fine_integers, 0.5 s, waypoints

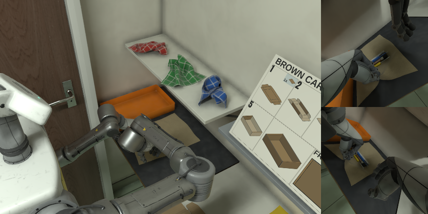R 508 186 84, 3 1 -100, 93 37 3, 37, tips 14 24 134, 25 77 135, 7 77 135, -11 78 131. L 519 337 37, 2 0 -100, -100 2 -2, 0, tips 17 -43 135, 25 -54 136, 6 -55 137, -11 -51 131. Base. Camera 96 -624 1108, 39 67 -64, 86 -51 -1
50758,18597,8369,17561,25842,356,3684,1423,2393,13369,2473,7708,13542,660,7686,13488,-1121,7791,13136,51893,33749,3662,-21844,22380,-263,0,1722,-4330,13544,2547,-5430,13572,645,-5453,13682,-1098,-5141,13129,0,0,0

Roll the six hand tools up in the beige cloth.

50771,19402,7795,17560,25842,348,3179,1428,2522,13369,2471,7539,13541,659,7572,13487,-1121,7691,13135,51529,33720,3081,-21840,22377,-250,2406,1423,-2722,13418,2637,-7352,13570,647,-7391,13559,-1118,-7741,13351,0,-16,0
